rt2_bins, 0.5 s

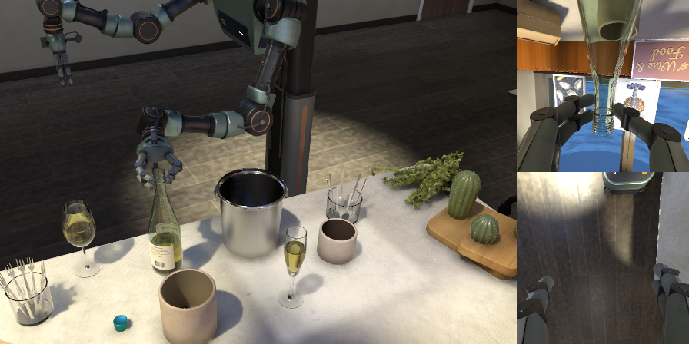R 657 -237 1044, 0 0 -100, 0 100 0, 126, tips 0 -75 146, 12 74 147, -12 74 147. L 571 526 1050, 24 96 -14, -97 24 0, 21, tips 0 21 145, 12 -18 146, -12 -18 146. Camera 838 1494 1717, -40 -73 -55, -88 47 3

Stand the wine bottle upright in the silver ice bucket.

0 128 128 128 128 128 128 0 128 128 128 128 128 128 128 128 128 122 127 140 127 128 132 241 128 128 128 128 128 128 128 128 128
